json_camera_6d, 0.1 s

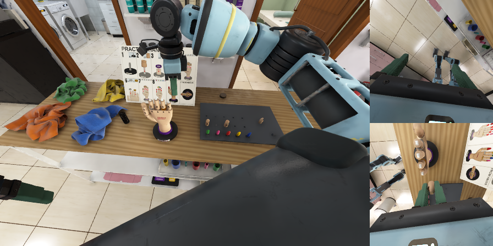R -39 -122 454, 1 63 77, -9 -77 63, 17. L -329 165 227, 0 63 78, 91 -32 26, 110. Base. Head -24 51. Camera 1312, 0 -63 -78
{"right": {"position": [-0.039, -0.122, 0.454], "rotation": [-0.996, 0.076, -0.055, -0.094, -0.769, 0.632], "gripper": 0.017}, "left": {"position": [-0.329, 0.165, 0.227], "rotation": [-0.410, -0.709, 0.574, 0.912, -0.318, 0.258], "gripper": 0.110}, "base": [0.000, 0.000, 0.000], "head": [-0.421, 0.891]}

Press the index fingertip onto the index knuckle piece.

{"right": {"position": [-0.090, -0.122, 0.437], "rotation": [-1.000, 0.014, -0.003, -0.012, -0.775, 0.632], "gripper": 0.000}, "left": {"position": [-0.329, 0.165, 0.227], "rotation": [-0.410, -0.710, 0.573, 0.912, -0.319, 0.257], "gripper": 0.110}, "base": [0.000, 0.000, 0.000], "head": [-0.422, 0.891]}
